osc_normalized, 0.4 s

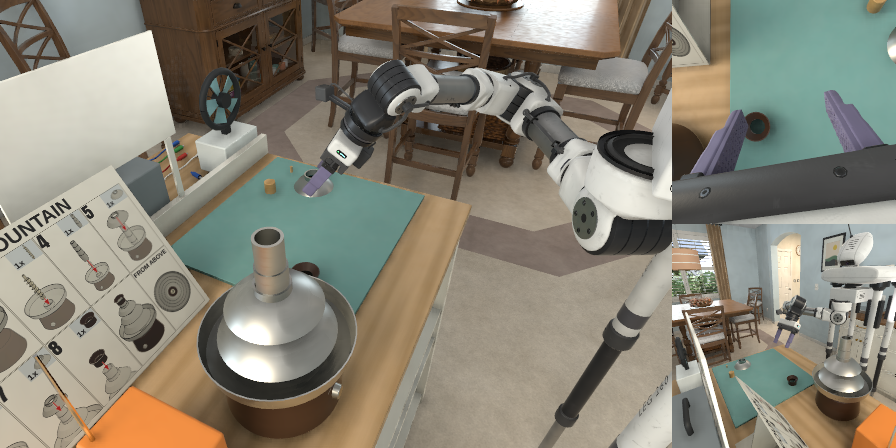R 723 48 210, 56 12 -82, 22 -98 0, 74. Base. Camera 351 648 654, 38 -69 -62, -87 -49 0

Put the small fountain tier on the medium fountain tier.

[0.330, -0.490, -0.182, 0.001, 0.041, -0.264, -0.35, 0.000, 0.000, 0.000]
